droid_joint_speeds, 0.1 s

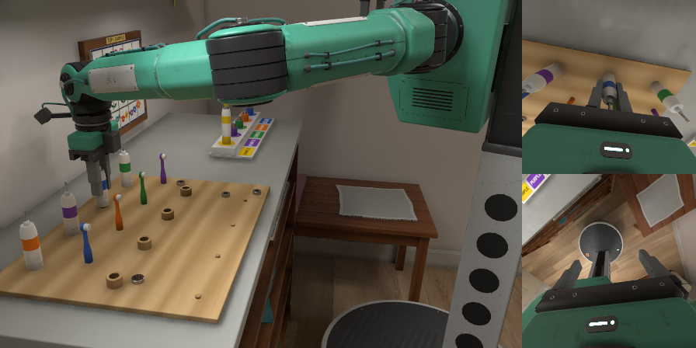R joints 117 46 -75 138 -51 98 -83, 302 -156 336, 0 0 -100, 0 -100 0, 110. L joints 84 76 -94 82 90 -80 29, 555 611 57, 0 0 -100, 38 -92 0, 23. Torso joints 646. Base. Camera -154 1152 426, 49 -79 -38, -85 -53 2

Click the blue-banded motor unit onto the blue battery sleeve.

[0.00, 0.00, 0.00, 0.00, 0.00, 0.00, 0.00, 0.00, 0.17, 0.05, 0.14, 0.11, -0.01, -0.31, 0.06, 0.99, 0.001, 0.000, 0.000, 0.00]
